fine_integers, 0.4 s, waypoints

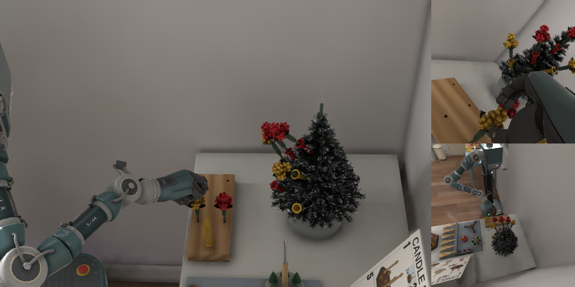R 522 -175 144, 42 12 -90, 86 26 44, 34, tips 15 23 125, 24 72 125, 7 72 125, -10 41 66, -22 39 60. Camera 466 -1380 1530, 7 70 -71, 98 -17 -6
52245,-17509,14449,16918,22637,5180,3428,1479,2270,12471,2400,7244,12523,674,7152,12524,-1017,4054,6583,-2166,3879,5961

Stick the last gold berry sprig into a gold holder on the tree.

52431,-17556,13849,16937,22497,5086,2568,1469,2570,12469,2400,6833,12523,674,6752,12524,-1019,4051,6591,-2138,3884,5970
